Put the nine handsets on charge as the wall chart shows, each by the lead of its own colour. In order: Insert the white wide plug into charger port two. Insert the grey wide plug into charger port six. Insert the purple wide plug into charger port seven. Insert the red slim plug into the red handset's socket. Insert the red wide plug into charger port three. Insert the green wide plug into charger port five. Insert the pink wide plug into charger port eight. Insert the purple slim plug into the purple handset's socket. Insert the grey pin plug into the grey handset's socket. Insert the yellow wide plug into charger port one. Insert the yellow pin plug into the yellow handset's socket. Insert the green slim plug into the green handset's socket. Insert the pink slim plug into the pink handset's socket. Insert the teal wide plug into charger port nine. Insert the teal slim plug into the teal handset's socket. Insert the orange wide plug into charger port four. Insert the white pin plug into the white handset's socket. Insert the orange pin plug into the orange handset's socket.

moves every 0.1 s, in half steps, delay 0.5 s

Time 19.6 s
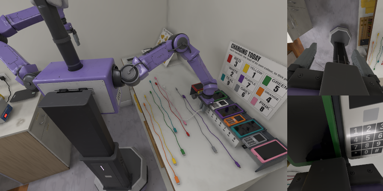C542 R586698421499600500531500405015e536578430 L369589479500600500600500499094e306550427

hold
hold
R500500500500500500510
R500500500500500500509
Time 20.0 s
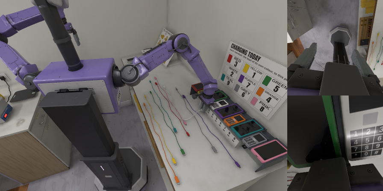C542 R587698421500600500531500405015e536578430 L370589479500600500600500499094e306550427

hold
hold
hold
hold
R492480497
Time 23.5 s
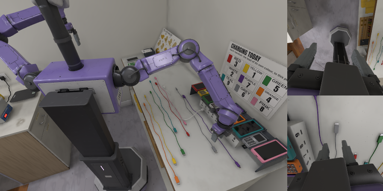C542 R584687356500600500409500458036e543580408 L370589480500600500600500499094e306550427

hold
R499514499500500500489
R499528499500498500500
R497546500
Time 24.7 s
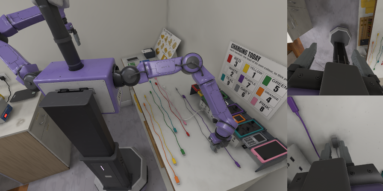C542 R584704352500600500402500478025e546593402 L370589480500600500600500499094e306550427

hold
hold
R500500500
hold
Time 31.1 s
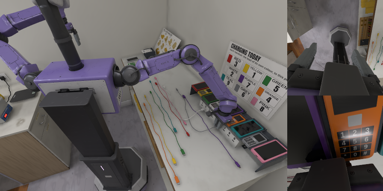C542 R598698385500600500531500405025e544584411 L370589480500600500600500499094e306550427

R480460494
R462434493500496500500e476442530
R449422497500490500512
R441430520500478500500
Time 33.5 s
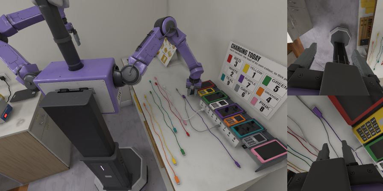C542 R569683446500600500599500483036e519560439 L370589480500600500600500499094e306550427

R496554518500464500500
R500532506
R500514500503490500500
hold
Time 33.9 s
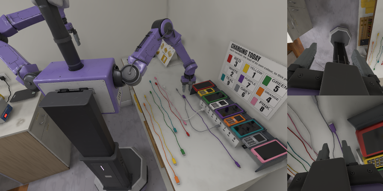C542 R564687461500600500599500512036e516564445 L370589480500600500600500499094e306550427

hold
R499500499500500500500
R500500500
R501508501500500500489
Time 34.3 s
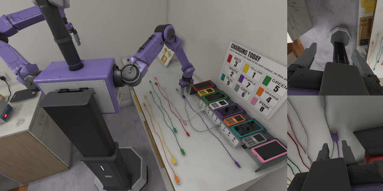C542 R563696465500600499595500530036e519571448 L370589480500600500600500499094e306550427

R500520503
R501536504
R500548506
R501550504
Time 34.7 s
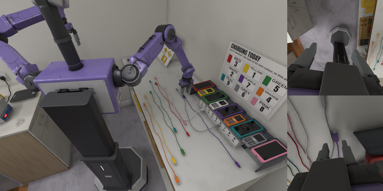C542 R563696465500600500595500531036e520571447 L370589480500600500600500499094e306550427

R500544503
R501528501
R500514500
hold
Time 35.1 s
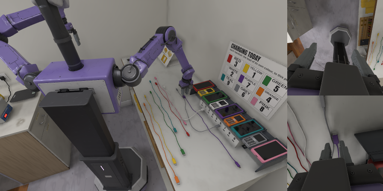C542 R563700465500600500595500531025e521573447 L370589479500600500600500499094e306550427

hold
hold
R500500500500498500475
hold
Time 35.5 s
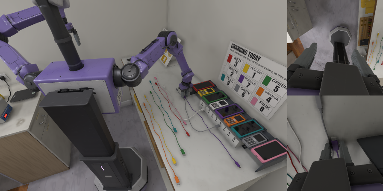C542 R563706466500600500595500531025e523579448 L370589480500600500600500499094e306550427

hold
hold
hold
hold
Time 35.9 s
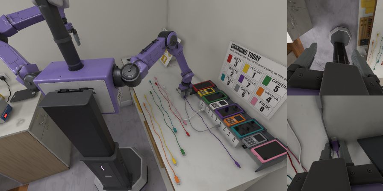C542 R563707466500600500595500531025e523580448 L370589480500600500600500499094e306550427

R496480499500502500500
R490458496500504500500
R483426491500514500500e465434499
R479404482500526500500
R483394466500536500500
R493400445499544501500
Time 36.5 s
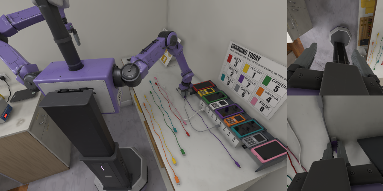C542 R563707466500600500595500532015e523580448 L370589480500600500600500499094e306550427

R510424419499546501500
R526450401499548501500
R538474388499548501500
R544490386499550501500
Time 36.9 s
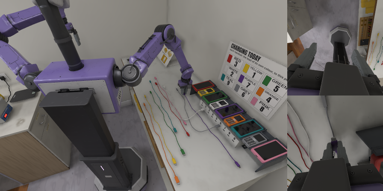C542 R560695464501600501597499523015e519571448 L370589480500600500600500499094e306550427

R547496386499550501500
R547500386499548499500e535506465
R547500386499548499500
R547500386499548499500
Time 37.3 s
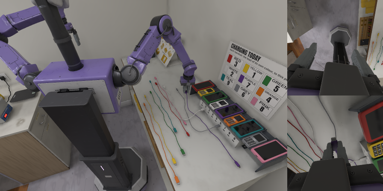C542 R562682451500600501600500497015e515558442 L370589480500600500600500499094e306550427

R547500386500548500500
R547500386500548500500
R547500386500548500500
R547500386499548499500
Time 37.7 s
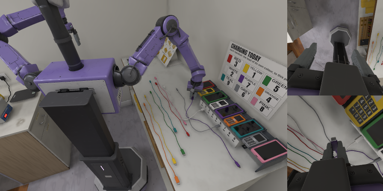C542 R570681432500600500595500468015e521557434 L370589480500600500600500499094e306550427

R547500386499548499500
R547500386499546499500e535536465
R547500386500546500500
R547504388500548500500
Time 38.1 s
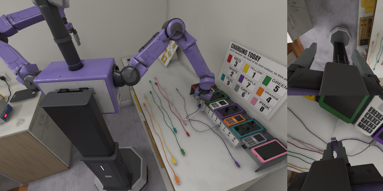C542 R578681412500600500582500443015e527559427 L370589480500600500600500499094e306550427

R548524398500548500500
R548546415499546499500
R541568445499538499500
R533578473499528499500
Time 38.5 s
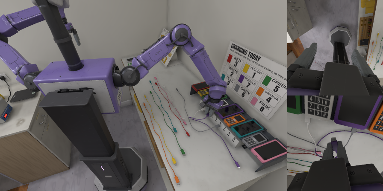C542 R585681393500600500564500423015e533564420 L370589480500600500600500499094e306550427

R521570493
R513554501
R508530503500502497500
hold
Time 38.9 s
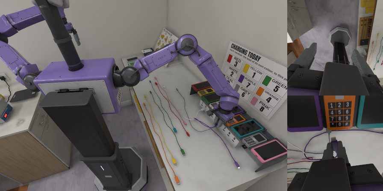C542 R593686377500600500540500408015e540574412 L370589479500600500600500499094e306550427

hold
R499500501500500500500
hold
hold
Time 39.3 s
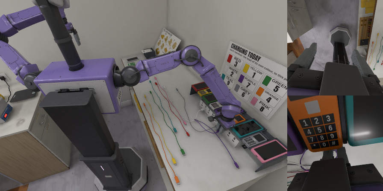C542 R597697375500600500531500405015e544584408 L370589480500600500600500499094e306550427

hold
hold
hold
R504500501
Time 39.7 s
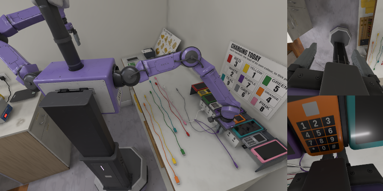C542 R597698375500600500531500405015e545586407 L370589480500600500600500499094e306550427

R508500503
R511500503
R513500504
R517500506
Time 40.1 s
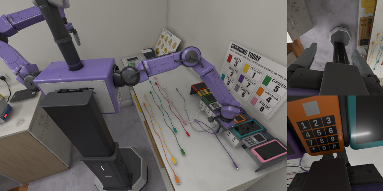C542 R597698375500600500531500405015e545586407 L370589480500600500600500499094e306550427

R517500506
R521500507
R525500509
hold
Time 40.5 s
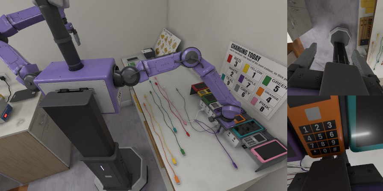C542 R598698375500600500531500405015e545586407 L370589480500600500600500499094e306550427

hold
R508500503
R500500500
R497500500
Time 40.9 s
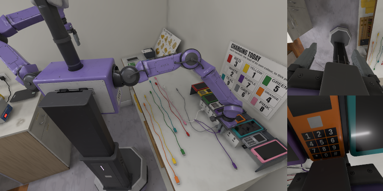C542 R600698376499600500531500405015e545588406 L369589479500600500600500499094e306550427

hold
hold
hold
R497500500500500500510
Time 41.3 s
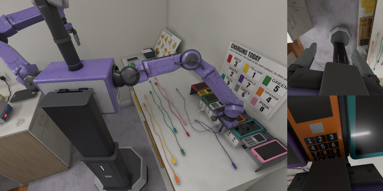C542 R601698376499600500531500405015e545589406 L370589479500600500600500499094e306550427

R497500500500500500509
hold
hold
hold
hold
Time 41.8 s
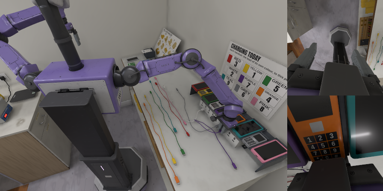C542 R601698376501600500531500405015e545588407 L370589479500600500600500499094e306550427

R492482497
R483464494
R475448491
R466444491501504501500
R462448490501514501500
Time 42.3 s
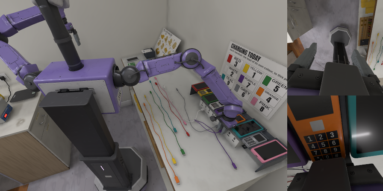C542 R601698376501600500531500405024e545587407 L370589480500600500600500499094e306550427

R459458490501524501512
R456466493500536500500
R453472496499542501500
R449478500499546501500
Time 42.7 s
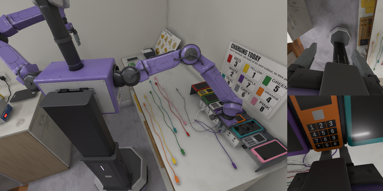C542 R598692375501600500531499405024e544583408 L370589480500600500600500499094e306550427

R446484503500546500500
R446492506501548501500
R445496507501548501500
R446498508501548501500
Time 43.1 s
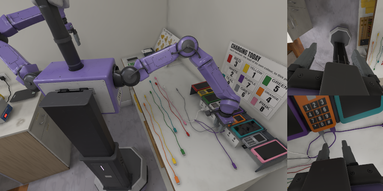C542 R591685374501600500517500401036e541575412 L370589480500600500600500499094e306550427

R445500510500546500500
R445500510500546500500
R443500508500548500500
R443500508500548500500
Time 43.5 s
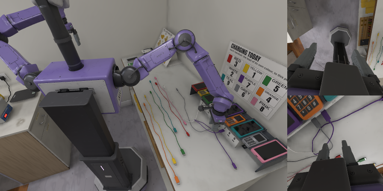C542 R582683374501600500489500401036e538570415 L370589480500600500600500499094e306550427

R446500508500548500500
R446502508501546501500
R446504508501546501500
R446510508501546501500
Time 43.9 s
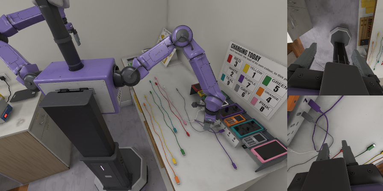C542 R573683376501600500463500407036e535566418 L370589480500600500600500499094e306550427

R449518508499548501500e497498508
R453526507499548501500e503506503
R460536506500548500500e510512496
R467544504500546500500
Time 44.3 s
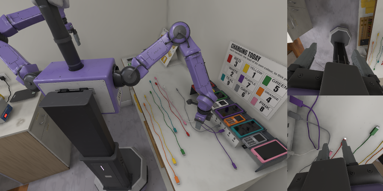C542 R564683377501600500438500421036e532563420 L370589480500600500600500499094e306550427

R476548504500544500500
R484544501500540500500
R493538501500532500500
R497524500
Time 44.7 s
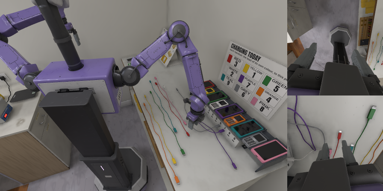C542 R556686379500600500419500441036e532562421 L370589480500600500600500499094e306550427

hold
R500504500500502500500
hold
R500500500
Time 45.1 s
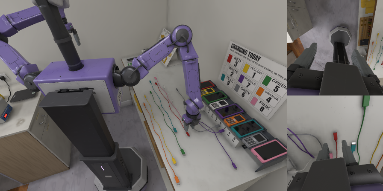C542 R552693379500600500407500463036e535565418 L370589480500600500600500499094e306550427

hold
R500506500500500500485
R500520500e510520504
R500536500e517534500
R500552497e523544492
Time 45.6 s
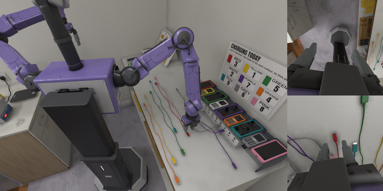C542 R552696380500600500405500469036e536567417 L370589480500600500600500499094e306550427

R501552499
R500544497
R500528500
hold
hold
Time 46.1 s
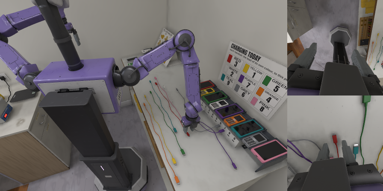C542 R552700380500600500405500469030e537570417 L370589480500600500600500499094e306550427

R500500500
hold
R500500500500500500479
R500500500
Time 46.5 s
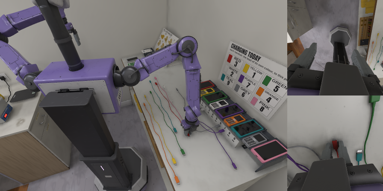C542 R552707379500600500405500469021e541576414 L370589479500600500600500499094e306550427

hold
hold
hold
hold
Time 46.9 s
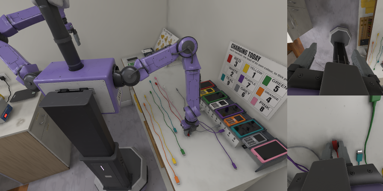C542 R552707379500600500405500469018e541576414 L370589480500600500600500499094e306550427

R500480500
R500458500500498500500
R500430500500490500500
R499412499500480500500
R499402504500468500500
R500402511500458500500
R503408528501454501500
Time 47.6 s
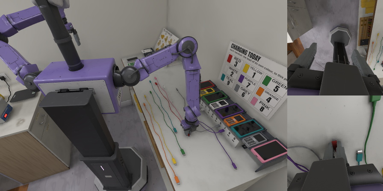C542 R552706379500600500405500469011e541576414 L370589480500600500600500499094e306550427

R507418544501452501500
R511434565500452503500
R514452582499450501500
R515472592500450500500e449482551
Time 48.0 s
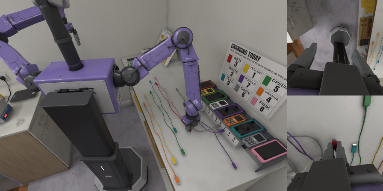C542 R552693379501600500408500460011e535566420 L370589480500600500600500499094e306550427

R517488596500452500500
R517496599500452500500
R518500600500452500500
R518500600501452501500
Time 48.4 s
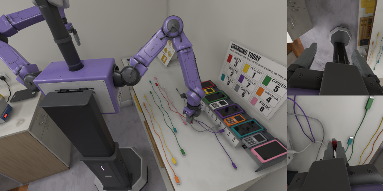C542 R553679386501600500422500437011e524557428 L370589479500600500600500499094e306550427

R518500600501452501500
R518500600501452501500
R518500600501452499500e473510532
R518500600501452499500
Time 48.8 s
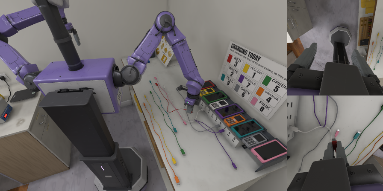C542 R556675401500600499443500418011e516555436 L370589480500600500600500499094e306550427

R517500599500450500500
R515498600500450500500
R517500599500452500500
R518502600500452500500
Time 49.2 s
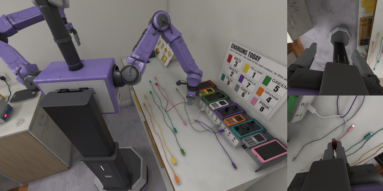C542 R559675418500600499468499405011e512555442 L370589480500600500600500499094e306550427

R521506598501454501500e496526524
R525518591503460500500
R530530578503470500500
R528536554501482499500
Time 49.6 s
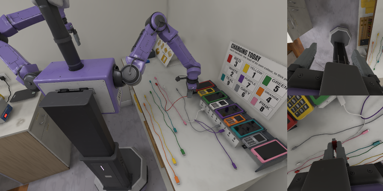C542 R562675435500600499497499400011e508557447 L370589480500600500600500499094e306550427

R524534533
R516522513
hold
hold
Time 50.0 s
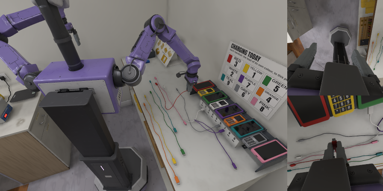C542 R566676451500600499523499403011e507562451 L370589480500600500600500499094e306550427

hold
hold
hold
R506500503
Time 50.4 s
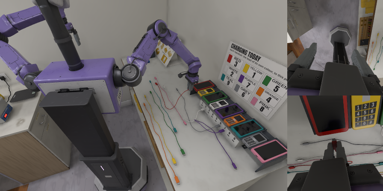C542 R570682459500600500531500405011e510568453 L370589480500600500600500499094e306550427

R513500504
R516500504
R517500506
R516500504
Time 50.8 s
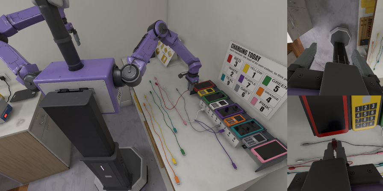C542 R570682459501600500531500405011e511568453 L370589480500600500600500499094e306550427

R516500504
R518500507
R523500509
R523500509
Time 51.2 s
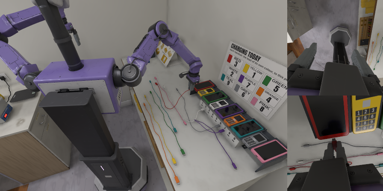C542 R572682459500600500531500405011e511569453 L370589480500600500600500499094e306550427

hold
R508502503
R501500501
R500500500
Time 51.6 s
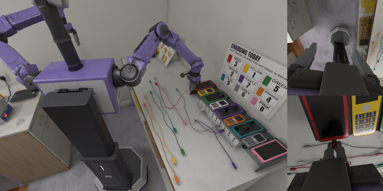C542 R573682460499600499531500405011e513571453 L369589479500600500600500499094e306550427

hold
R500500500
hold
hold
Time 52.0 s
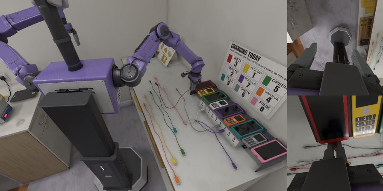C542 R574682460499600500531500405011e514571453 L369589479500600500600500499094e306550427

R500500500500500500510
R500500500500500500509
hold
hold
hold
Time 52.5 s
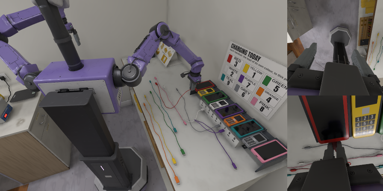C542 R574682460500600500531500405011e513570453 L370589480500600500600500499094e306550427

hold
R490482496
R477464494
R453456493500494500500e456454501
R431460496500488500516e443452503
R418476514499476501500
R417490535499464501500
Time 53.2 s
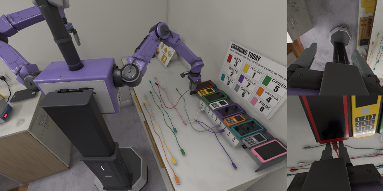C542 R574682460500600500531500405020e513570453 L370589480500600500600500499094e306550427

R424502554499454501500
R428506564499452501500
R432508568500450500500
R429508568500450500500
